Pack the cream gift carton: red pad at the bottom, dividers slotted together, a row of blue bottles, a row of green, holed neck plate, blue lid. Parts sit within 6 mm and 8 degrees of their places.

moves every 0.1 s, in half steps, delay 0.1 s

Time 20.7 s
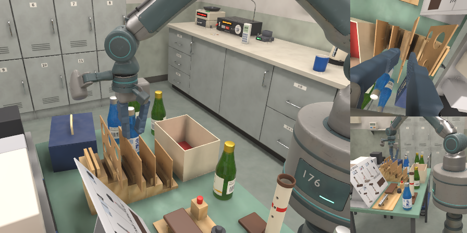C528 R468606420500600500410500455020e547488418

hold
hold
R500518500500498503500
R500540500499498504500
R502556501
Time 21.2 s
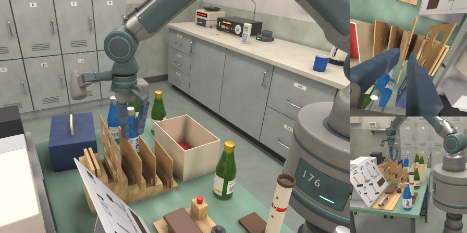C528 R468607420500600500410500456020e547489418

R503556502
R509546501
R510530503
R509512501
hold
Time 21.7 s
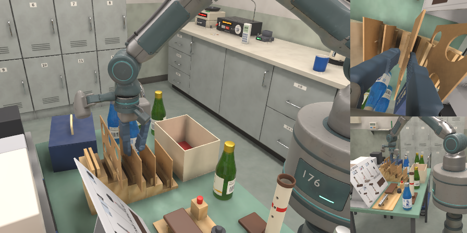C528 R469621420499600500410499456020e542495419

hold
R503496500500500500480
hold
hold
hold
hold
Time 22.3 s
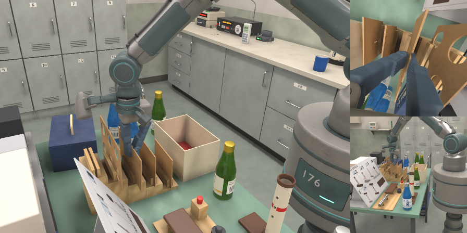C528 R469622421499600500410499456002e542495419

hold
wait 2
R503474500
R503448500
R505424504
R510412510
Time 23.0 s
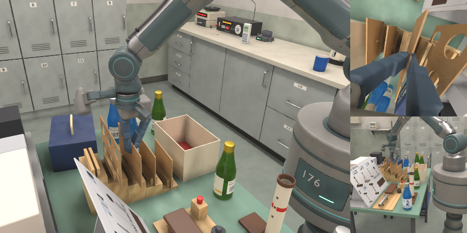C528 R469617421499600500410499456002e544492419

R529412528499500502500
R551424549499502502500
R569446565499506502500
R579468572499508502500
R584494571500508500500
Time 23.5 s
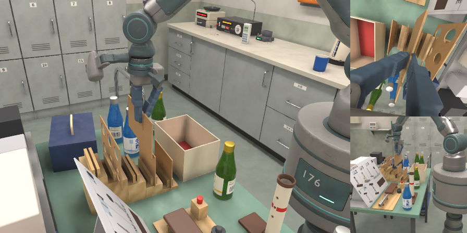C528 R478597430497600499410497457002e558477424

R585508570500510500500
R584516569500512500500
R584518569500512500500
R582520565502512501500
R574518559502512501500
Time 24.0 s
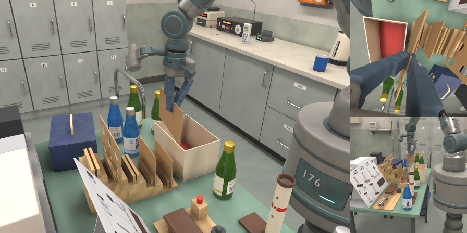C528 R500599450495600498406495466002e570469433

R557512544500510500500
R538508530500508500500
R519504514
hold
hold
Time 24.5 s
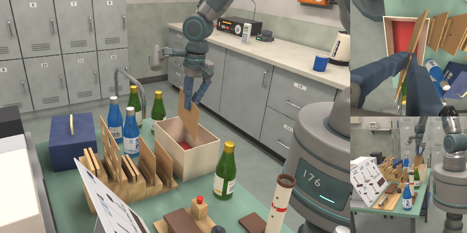C528 R513603461494600498404494474002e575467438

R503496500
hold
hold
R503512500
R502526501
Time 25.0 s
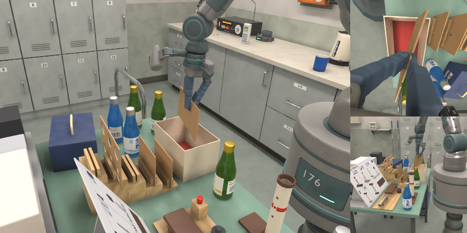C528 R513603461494600498404494474002e575467438

R502538501500494500500
R503542500502484501500
R506548499502474501500
R507554500500468500500
R508564503500468500500
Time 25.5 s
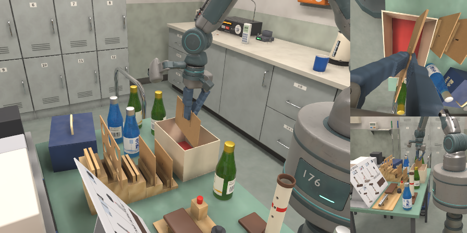C528 R513614461495600499407494464002e568472441

R506572502500472500500
R506572499500484500500
R503564500
R503544500500498503500
R502524501
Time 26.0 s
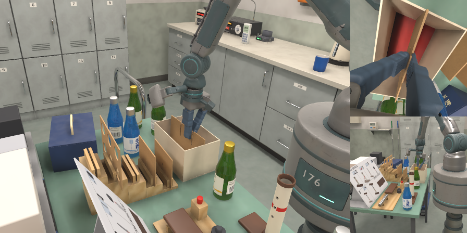C528 R514633461496600497416495446002e557484446

R500510503
R499504504
hold
hold
hold
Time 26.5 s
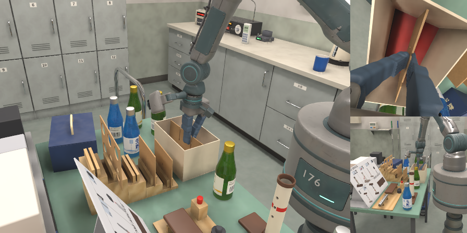C528 R513637462495600498416494446002e555487448

R503496500500500500514
hold
hold
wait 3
R500490497
R498482496
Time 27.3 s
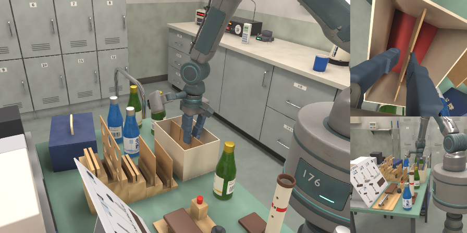C528 R513637462495600498416494446020e555486448

R498468496
R501458498
R501450498
R501448498
R498454499
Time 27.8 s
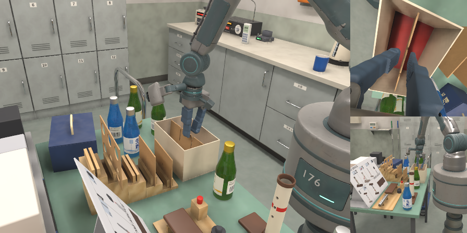C528 R512628462495600498416494446020e559481445

R500466500
R501482498
hold
hold
hold
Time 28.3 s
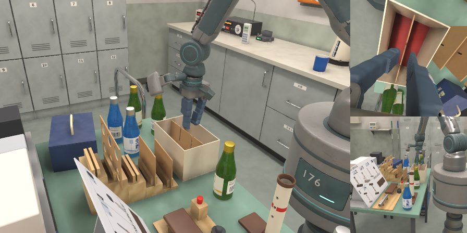C528 R512621461495600498416494446020e563477443

R500496497500494500500
R495494496500484500500
R490494493500474500500
R487494491502466501500
R485494489502462501500
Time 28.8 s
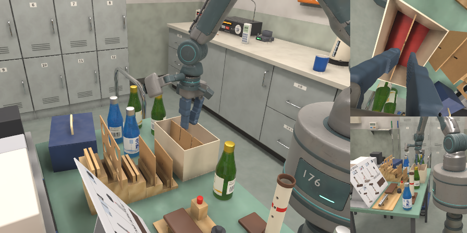C528 R510621460496600497425495434020e563477443

R485492489500462500500
R487492491500462500500
R487494491502462501500
R487494491502462501500
R487494491500462500500
